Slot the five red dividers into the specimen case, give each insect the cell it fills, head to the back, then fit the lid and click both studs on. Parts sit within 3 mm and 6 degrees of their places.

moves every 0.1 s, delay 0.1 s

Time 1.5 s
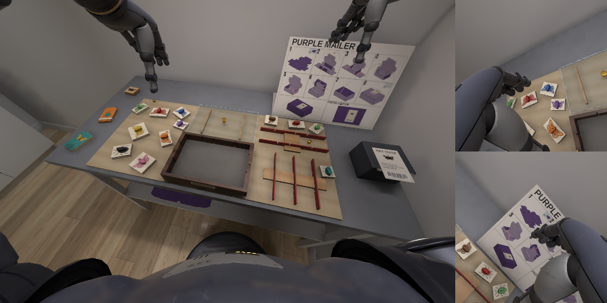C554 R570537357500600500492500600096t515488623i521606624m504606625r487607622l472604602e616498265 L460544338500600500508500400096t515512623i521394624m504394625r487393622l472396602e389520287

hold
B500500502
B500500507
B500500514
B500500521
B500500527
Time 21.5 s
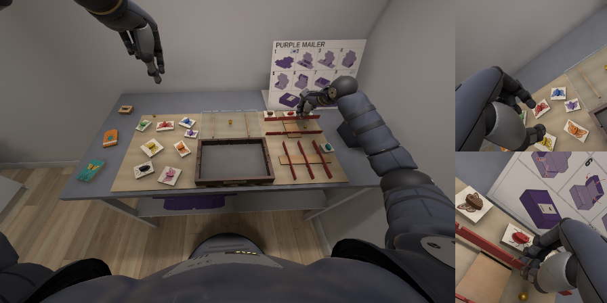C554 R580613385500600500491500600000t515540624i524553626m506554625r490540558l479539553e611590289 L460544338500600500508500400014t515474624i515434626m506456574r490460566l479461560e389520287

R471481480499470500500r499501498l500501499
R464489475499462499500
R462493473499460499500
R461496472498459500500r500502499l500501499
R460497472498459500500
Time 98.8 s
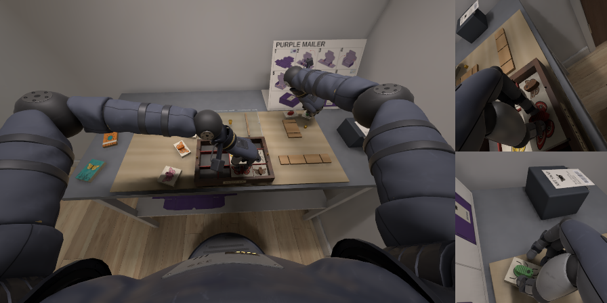C554 R596617397525590536582500443014t515526624i515568625m506543574r490540566l479539559e583553320 L513615316499600499400499491003t516469625i516447626m506455562r490457556l478459551e411552309

L500506500
L500505500
L500505500
L500505500
hold
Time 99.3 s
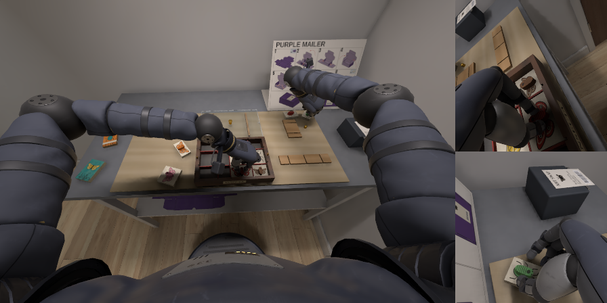C554 R596617397525590536582500443014t515526624i515568625m506543574r490540566l479539559e583553320 L513618317499600499400499491003t516468625i516447626m506455562r490457556l478459551e412554309

L499501499
hold
L500500500
L500500500
R499504500t500505500i500496500 Lt501492498i500504499
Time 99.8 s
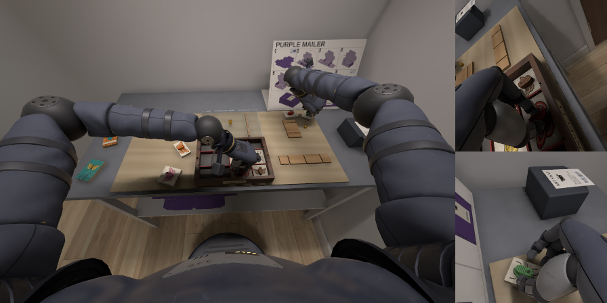C554 R596617397525590536582500443014t515526624i515568625m506543574r490540566l479539559e583553320 L513619316499600499400499491003t516468625i516447626m506455562r490457556l478459551e412555309

R500512501 L500499500t499500500i500499500
R500513501t500505500i500496500 Lt500502500i500499500
R500507500t500504500i500496500 L500499500t501503500i500498500
Rt500504500i500496500 L500497500t500503500i499495501
Rt500504500i500496500 L500495500t500506500i498485501m500501503r500501502l500501501
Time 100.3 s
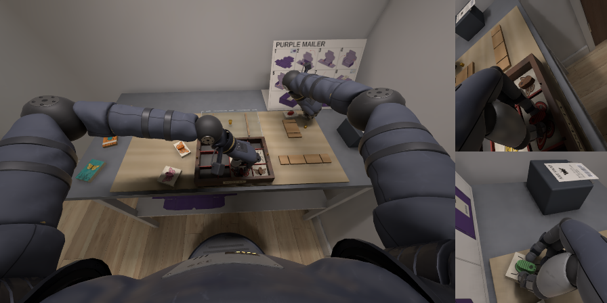C554 R596621397525590536582500443005t515533625i516563625m506543574r490540566l479539559e582556321 L513619316499600499400499491006t516472625i516446626m506455562r490457556l478459551e412555309

Rt500505500i500496500 L498491501500498500500t500507500i498481499m500501507r500503503l501502505
Rt500505500i500496500 L496486504500496500500t500503499i499485499m500502507r500502506l500501504
Rt500503499i500497499 L491485510500489500500t500498500i500493499m500500507r500501504l500501503e490487496
Rt500506497i501493497m500500498r500500498l500500498 L483489519500479500500t499496500i500501499m500500505l501501504e484488493
R500499500i501494498m500500497r500500497e499496500 L476492526500471500500i500504499m500500502r500500502l501501504
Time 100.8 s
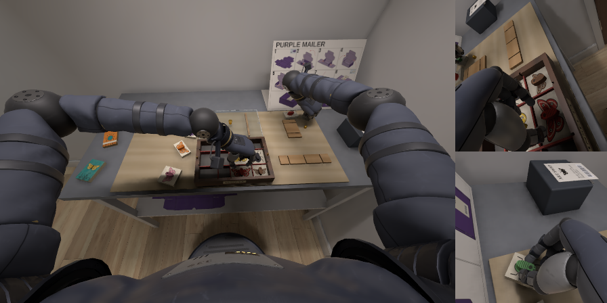C554 R596621397525590536582500443001t515536625i516560626m506543574r490540566l479539559e582556321 L510613320499600499402499478019t516476625i515428627m506457572r490460561l478461555e409551308

R500496500t500505498i501496499m500500497r500500497l501500497 L471494531500465500500m500500502r500500502
R500488500m500500497r500500497 L469495534500462500500r500500502
R500481499m500500497l501500498 L468498534500461500500r500500502l500500501
R496478497500495500500m500500497r500501498l500501498 L470498533501463500500r500500502
R488481490500485500500 L472499531501465501500r500500502
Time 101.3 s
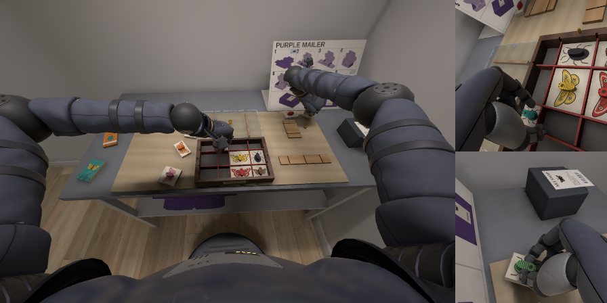C554 R596615397524590536583500444001t515536624i516559625m506544569r490540561l479539556e583553320 L494611337500600499438499422015t515474625i515432625m507457574r490460564l479461559e400550303

R482485483500478500500m500500498r500501499 L472500530500466501500
R477489477500472500500t501506498i500494498r500501499l500500499e538477478 L473500529500466501500e504501501
R472493474500467500500t501507498i500493498m500500498r500501498l500501498 L473500530501466501500e506500504
R468495472499463501500t501508498i501492497m500500497r500501498 L472501532501465501500e509499506
R466496472499461501500t501509497i501491497r499501498l500501498 L470502533500463501500e514501508
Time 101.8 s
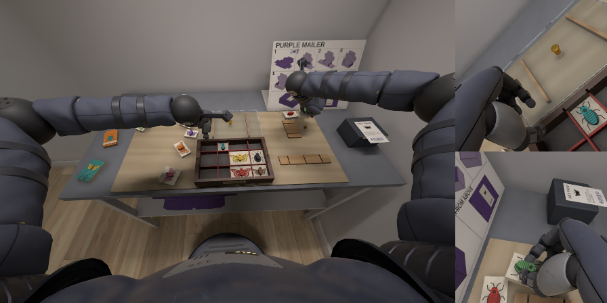C554 R583609386504590544600499491000t515536624i516559625m506544566r490542559l478541553e601542311 L478611354501600500497500400014t515474625i515432625m507457574r490460566l479461560e400551303

R465497472500460500500t502511497i502490497m500501498r499501498 L470503534500462501500e516502509
R465497472500460500500m500501498 L469504534500461500500
R466497472499460501500l500500499 L469505534500461501500
R466497472499460501500t501510497r500500499e523500473 L470506533500462501500
R465498473500460501500e520500475 L473508529500467501500
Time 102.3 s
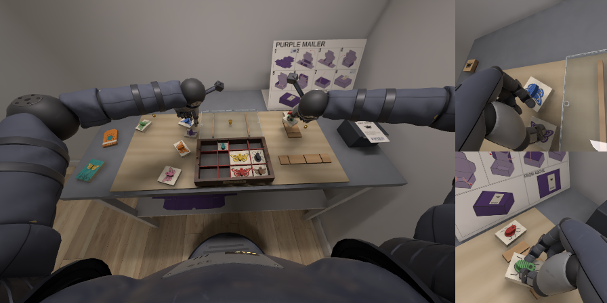C554 R563606370473590534579500562000t516537624i516559625m506545563r490543557l478542551e618539296 L461612372500600500565500424014t515474625i515432625m507457574r490460566l479461560e408553308

R465498473500460500500e516501478 L477508525500472501500
R465498474500460500500e513502481 L484509518500479501500
R464499474500460501500e509506486 L490509511500487500500
R464499474500460501500e505504492 L495505505501494500500
R464499474500460501500e502500498
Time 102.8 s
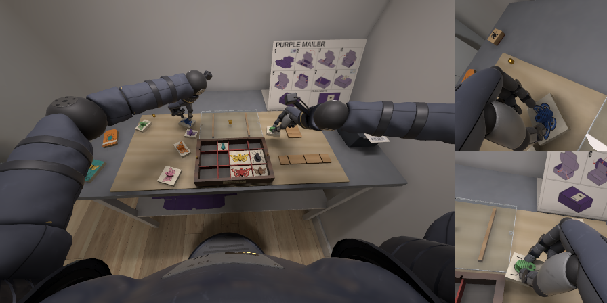C554 R543606354457590507515500599000t515537624i516559625m506545563r490543556l478542551e626540286 L451616382500600499590500456014t515474625i515432625m507457574r490460566l479461560e419557312

R465499476500461501500e495497507 L500500500
R465500477500463500500e489492515
R466500478500464500500e485495520
R466500479499465501500e488510520
R465501477499464501500e486522523
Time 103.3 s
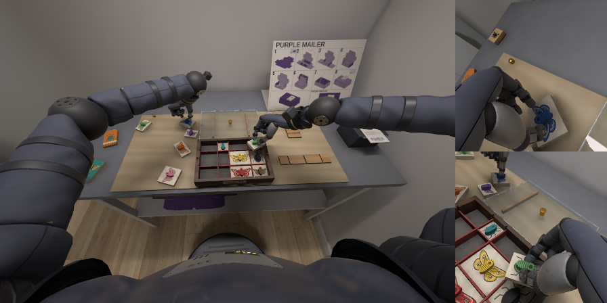C554 R525606339464591477447500585000t515537624i516559625m506545563r490543556l478542551e623538290 L451617383500600500590500456014t515474625i515432625m507457574r490460566l479461560e420557312

R464502475499462500500
R462502474500461501500
R460503473500460501500
R462504473500462501500t502508497i501491497e458515535
R467504476500467500500t501505499i500495498e458512530
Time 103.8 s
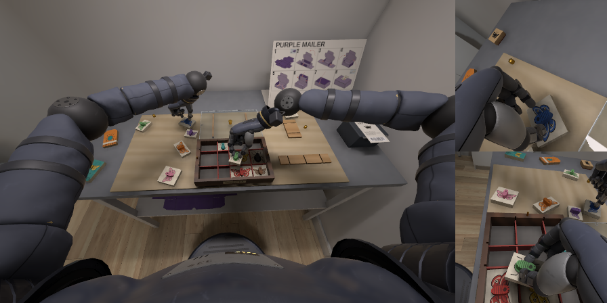C554 R505607324488590458404500528000t515537624i516559625m506545563r490543556l478542551e609549306 L451617383500600500590500456014t515474625i515432625m507457574r490460566l479461560e419557312

R475506482500475500500t501504499i500496498m500500501e465510522
R484508488499484501500t501504499r500500501l501500501e475509514
R492506494500491501500i500496499m500499502r500500502l501499502
R497503497m500499502r500499502
Rm500499502r500499502
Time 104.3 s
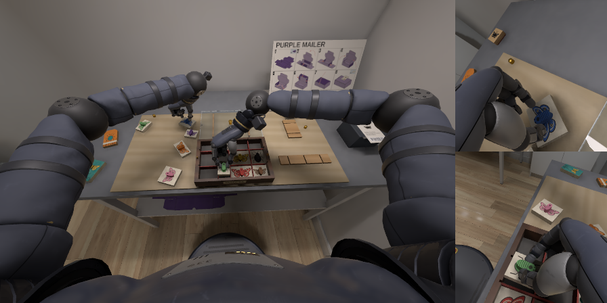C554 R496610317503590457400500493001t516536624i516560625m507544565r490542558l478541552e593554316 L451617383500600500590500456014t515474625i515432625m507457574r490460566l479461560e420557312

R500500500500500500500
hold
R500500500
R501501500500499500500
R501503500500498500500
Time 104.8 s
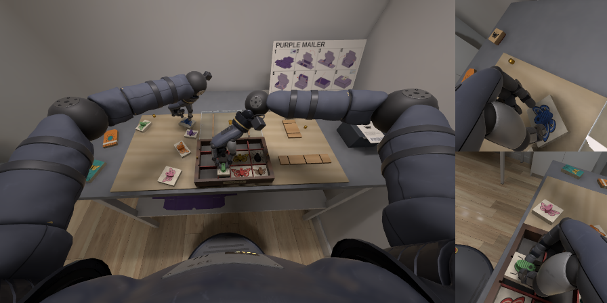C554 R496611317503590457400499493001t516536624i516560625m507544566r490541559l479541553e592554317 L451617383500600500590500456014t515474625i515432625m507457574r490460566l479461560e419557312

R501504500500498500500
R501505500
R501505500500499500500
R500505499
R500505498
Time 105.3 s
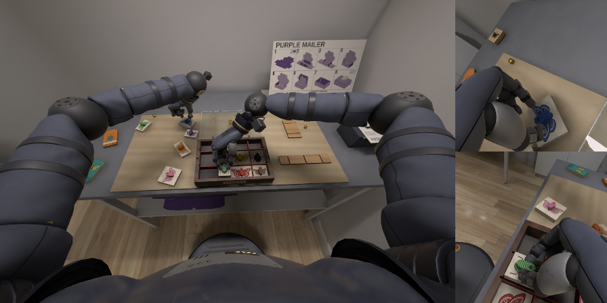C554 R497613317504590457401499490001t516536624i516560625m507544566r490541559l479541553e592555317 L451617383500600500590500456014t515474625i515432625m507457574r490460566l479461560e419557312

R500505498t500504499m500500501l500500501
R500505499
R500505500
R500505501
R500506500
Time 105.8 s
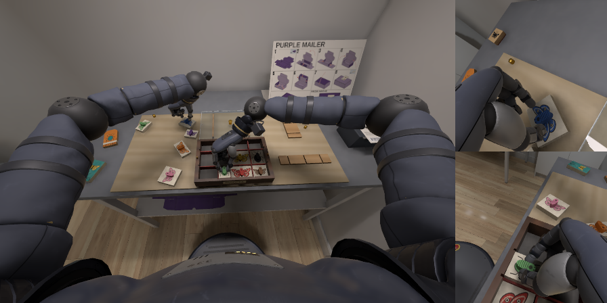C554 R497616316504590457401499490001t516536624i516560625m507544567r490541559l478541554e591557317 L451617383500600500590500456014t515474625i515432625m507457574r490460566l479461560e419557312

R500506500
R500506500
R500505500
R500505500
R500504500
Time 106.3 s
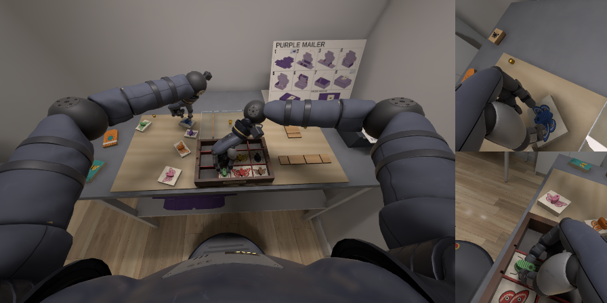C554 R497619316504590456401499490001t516536624i516560625m507544567r490541559l478541554e591559317 L451617383500600500590500456014t515474625i515432625m507457574r490460566l479461560e419557312

hold
R500501500
hold
hold
R500500500t499502499i500498499 L500509500t500494500i500505500
R500499500t499500500i500499500 L500516500499499500500
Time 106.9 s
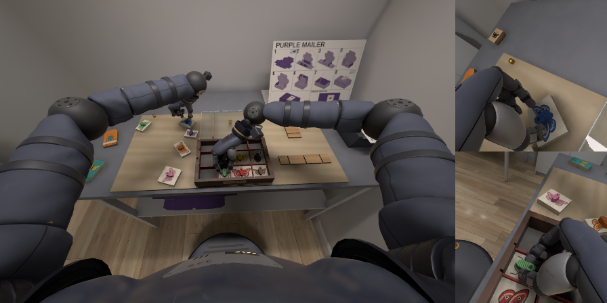C554 R497620316504590457401499490001t516536624i516560625m507544567r490541559l478541554e591560317 L451617383500600500590500456014t515474625i515432625m507457574r490460566l479461560e419557312

Rt500498500i500501500 L500512500t500494500i500506500
R500498500t501497500i500503500 Lt501494500i501506500
R500496499t500496500i499504500 Lt500495500i501506500
R500493499t500493500i500506500m500500502r500500502l500500501 Lt500494500i501506500
R502489500501498500500r500498503l500500502 Lt500497499i500503499
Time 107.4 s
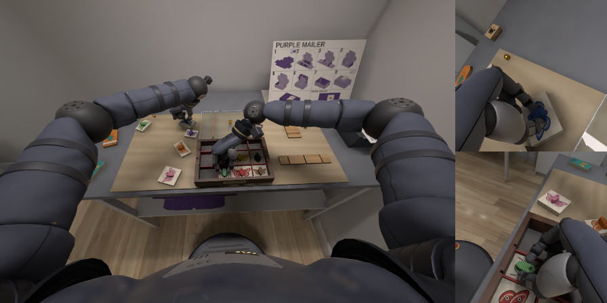C554 R497619316504590457401499490007t516532624i515563625m507544567r490541559l478541554e591559317 L451621383500600499590500457002t515465625i516441626m507457574r490460566l479461560e421560312

R504485500503494500500i500503500m500500502r500498503l500500503e501487501 L500500500t501493497i501507497m500500499r500500499l500499499
R510484500507486501500t499498500m500500502r500499503l500500502 Lt501489496i502511496m500500497r500500497l501500497
R516485499510479503500m500500502l500500502 Lt501488496i502511496l501499497
R521485500513473505500m500500502r500500502 L500496500t501488496i502511496m500500497r500500497
R524486500514469506500m500500502r500500502e506493497 L500492500m500500497r500500497l501500498
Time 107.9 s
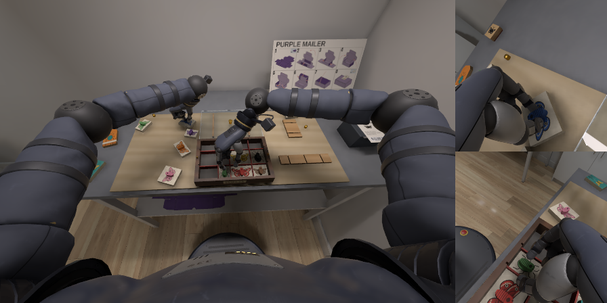C554 R503610317510595470406499466014t515526624i515567625m507543570r490540564l478540557e592554317 L451620383500600499590500457000t515464624i516442625m507457572r490460563l479460557e421559312

R525487500514468507500m500500502e508493496 L500484500m500500497r500500497l500500498
R526488500513468509500m499500502l501499501e511494494 L501478498500502500500
R527489500511467511500m499500502e514498492 L505478489500512500500m500500497r500500497l500500498
R527489500509468512500m500500502e515499491 L510481480500523500500
R523493500507472511500l500499501 L513486471500532500500m500500497r500499497l500499498e464488486
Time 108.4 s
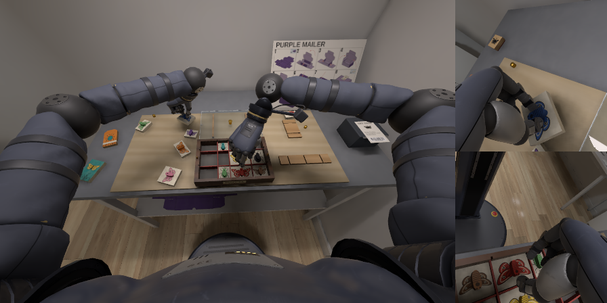C554 R516604318501600499443499418014t515526624i515568625m506543573r490540566l478540559e598551313 L452611380500600500584500446000t515464624i516442625m507456567r490460559l479460554e417555311

R519495501505476510500 L515490465500537499500e462488483
R514498501503483507500 L515493463499539499500m500500497l500499499e463491480
R509501500502489504500 L516495464499540500500m500499498r499499499l500499499e466496480
R504501500501494502500l501500500 L516496465500541500500e469497479
R501501500 L516497464500540499500e471497478
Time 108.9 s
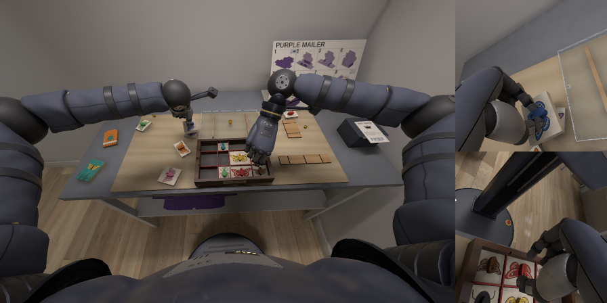C554 R524603319486599504474500403014t515526624i515568625m507543574r490540566l478539560e604552310 L461607361499600500528500404000t515464624i516442625m507456563r490458557l478459551e398550302

L516497464499540499500t502489496m500499499r500498499e474499479
R500500500e500503500 L516498464499540500500e478500481
Re500503500 L517499464499540499500e481498482
L517500464499541499500
L516500465499541499500
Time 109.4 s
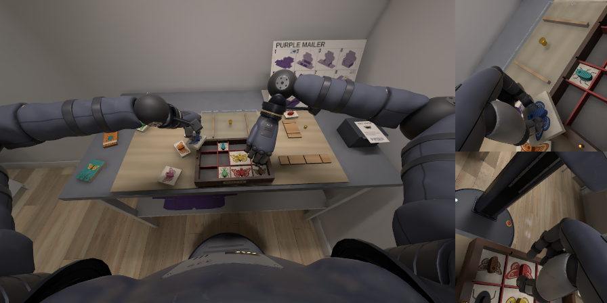C554 R524603319486599504475500403014t515526624i515568625m507543574r490540566l479539560e604553310 L470606341499600500454500411001t515464624i516442625m507455562r490457556l478458551e385549291

L516501465499540499500
L517501464500540499500e498497496
L516502465500539499500
L514504470499535499500
L512508475499529500500
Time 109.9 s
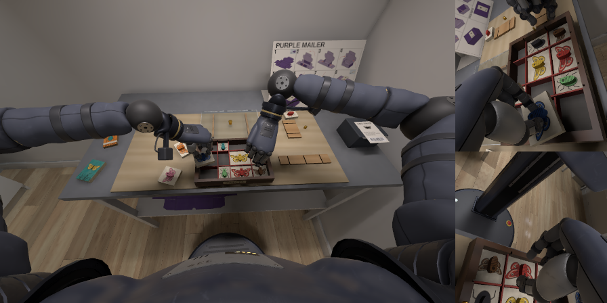C554 R524603319486599504475500403014t515526624i515568625m507543574r490540566l479539560e604553310 L479607322500600501406500466001t515464624i516442625m507455562r490457556l478458551e382548287

L509510483499521500500
L506509490499513499500
L502505495
hold
L500500500
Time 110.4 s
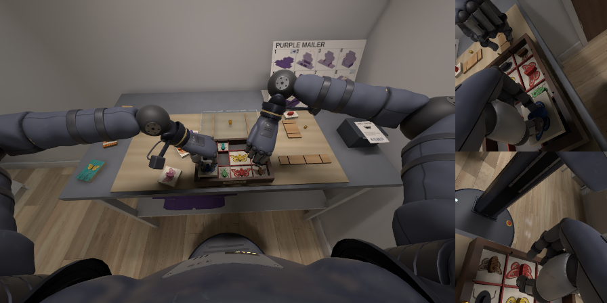C554 R524603319486599504475500403014t515526624i515568625m507543574r490540566l479539560e604553310 L482610315500600500400500493001t515464624i516442625m507455562r490457556l478458551e384552290

hold
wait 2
L500501499
L500504499500498499500
L499505499501497498500
L499505500
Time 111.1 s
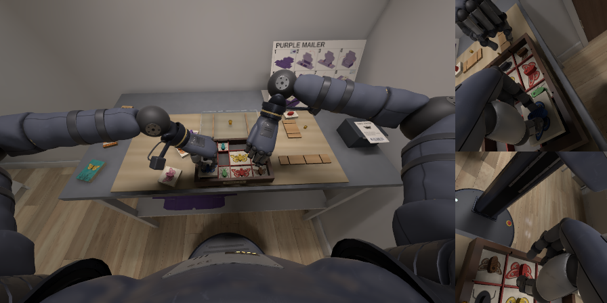C554 R524603319486599504475500403014t515526624i515568625m507543574r490540566l479539560e604553310 L483611315501600500400501491001t515464624i516442625m507455562r490457556l478458551e384552290

L499505499
L499505498
L498504498
L499505499
L500506500
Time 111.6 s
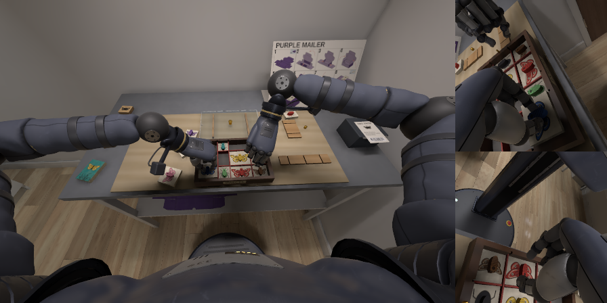C554 R524603319486599504475500403014t515526624i515568625m507543574r490540566l479539560e604553310 L482614314502600500401502490001t515464624i516442625m507455562r490457556l478458551e382554288

L500506500
L500505500
L500505500
L500505500e501500501
L500505500e501500501
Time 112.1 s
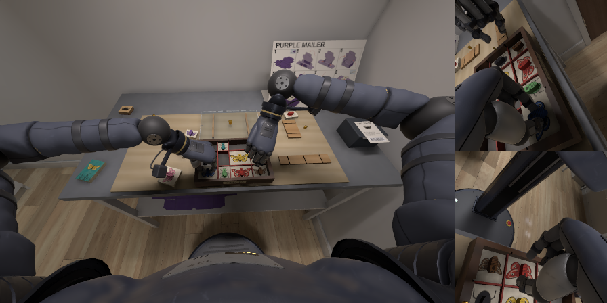C554 R524603319486599504475500403014t515526624i515568625m507543574r490540566l479539560e604553310 L482617314502600500401502490001t515464624i516442625m507455562r490457556l478458551e383556289

L501505500e501502501
L500505500e502502501
L500504500
L500502500
L500501500
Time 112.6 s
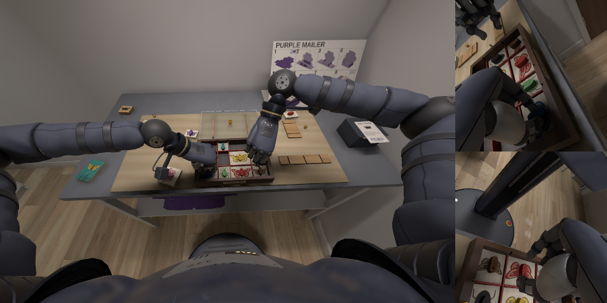C554 R524603319486599504475500403014t515526624i515568625m507543574r490540566l479539560e604553310 L482620314502600500401502490001t515464624i516442625m507455562r490457556l478458551e383556289

hold
hold
Lt502492498i501508498
Lt500498499i500502499
L500499499t500501500i500499500
Lt500502500i500498500
